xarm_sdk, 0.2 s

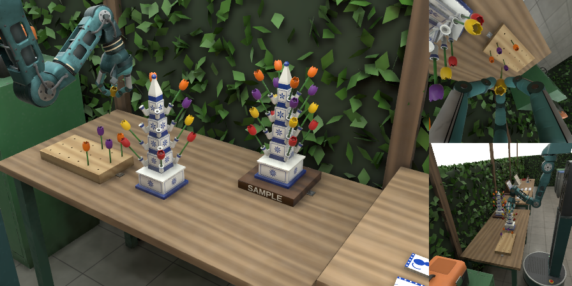R 427 31 312, 14 41 -90, -23 90 37, 18, tips 0 -18 152, 15 9 152, -15 9 153. Base. Camera -505 -1069 836, 71 54 -45, 60 -80 -1
arm.set_servo_cartesian([427.3, 30.9, 312.5, 157.4, 12.8, -170.8])
arm.set_gripper_position(105)
arm.move_thumb(0.0, -17.8, 152.2)
arm.move_index(15.1, 8.7, 152.2)
arm.move_middle(-14.9, 8.6, 152.5)
base.move(0.0, 0.0, 0.0)

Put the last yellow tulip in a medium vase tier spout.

arm.set_servo_cartesian([419.9, -32.5, 324.3, 155.5, 14.2, -175.3])
arm.set_gripper_position(20)
arm.move_thumb(0.0, -10.0, 148.5)
arm.move_index(4.8, 2.6, 146.7)
arm.move_middle(-4.1, 2.0, 146.9)
base.move(0.2, 0.0, 0.0)
